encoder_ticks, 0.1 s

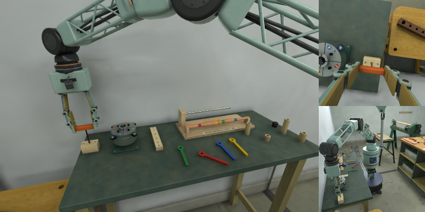R joints 32 57 49 0 74 -122, 911 -546 993, 0 0 -100, 100 0 0, 73. Torso joints 75. Base. Camera 699 93 1325, -17 -90 -40, -98 21 -4
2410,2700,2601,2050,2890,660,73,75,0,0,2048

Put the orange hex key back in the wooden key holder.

2410,2702,2608,2050,2881,660,64,75,0,0,2048
